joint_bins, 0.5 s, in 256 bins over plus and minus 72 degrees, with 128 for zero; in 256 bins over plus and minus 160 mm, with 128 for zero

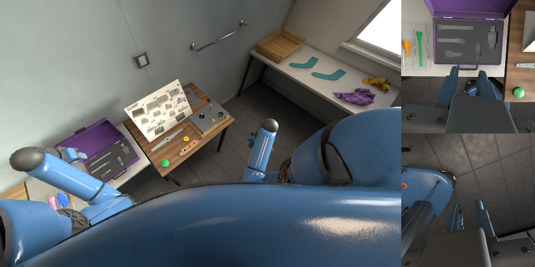R joints 35 -5 112 0 -107 -52, 341 -401 176, 0 0 -100, 28 -96 0, 22. L joints 45 10 122 10 -113 -21, 407 496 333, 33 11 -94, 32 -95 0, 31. Torso joints 845. Base. Camera 93 -16 951, 45 -10 -89, -22 -98 0

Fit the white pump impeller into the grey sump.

128 128 128 128 128 128 61 128 128 128 128 128 128 85 128 113 217 103
